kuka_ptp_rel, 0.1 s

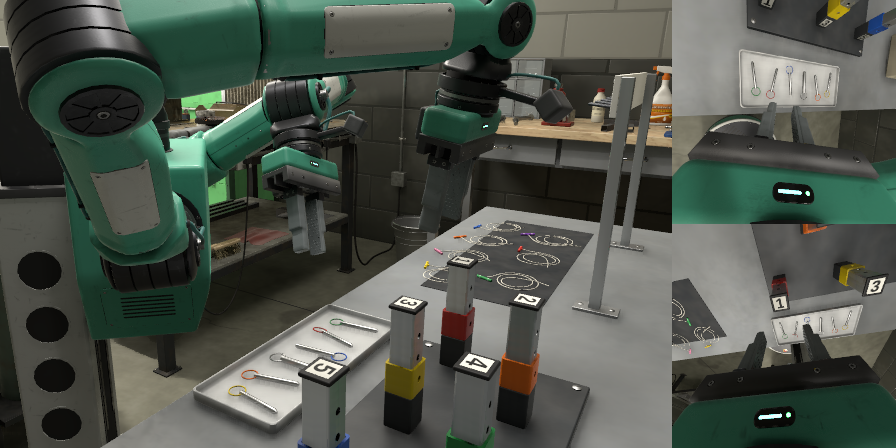R joints 4 129 10 101 -40 99 -119, 411 -453 190, -11 12 -99, -71 -71 -1, 54. L joints 123 -13 -82 97 107 -58 67, 281 -324 119, 2 -52 -85, -76 -56 33, 23. Torso joints 361. Camera 163 -1027 354, 21 94 -28, 98 -21 1

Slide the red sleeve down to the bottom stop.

R: PTP_REL {A1 0.02, A2 0.02, A3 0.04, A4 -0.01, A5 0.04, A6 0.05, A7 0.02}
